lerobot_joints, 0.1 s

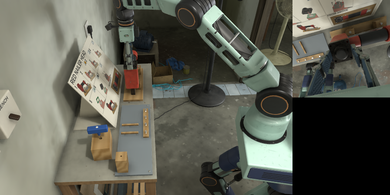R joints 15 46 -26 60 19 77 -50, 577 -296 205, 0 0 -100, 20 -98 0, 57. Torso joints 328. Base. Camera 293 633 783, 17 -75 -64, -98 -19 -4
{"j1.pos": 15.1, "j2.pos": 46.2, "j3.pos": -26.4, "j4.pos": 60.5, "j5.pos": 19.0, "j6.pos": 77.2, "j7.pos": -50.0, "grip.pos": 41, "t1.pos": 328.5, "forward.pos": 0.0, "left.pos": 0.0, "turn_left.pos": 0.0}

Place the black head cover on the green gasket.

{"j1.pos": 15.1, "j2.pos": 46.1, "j3.pos": -26.4, "j4.pos": 60.4, "j5.pos": 18.9, "j6.pos": 77.2, "j7.pos": -50.0, "grip.pos": 52, "t1.pos": 328.5, "forward.pos": -0.2, "left.pos": 0.2, "turn_left.pos": 0.0}
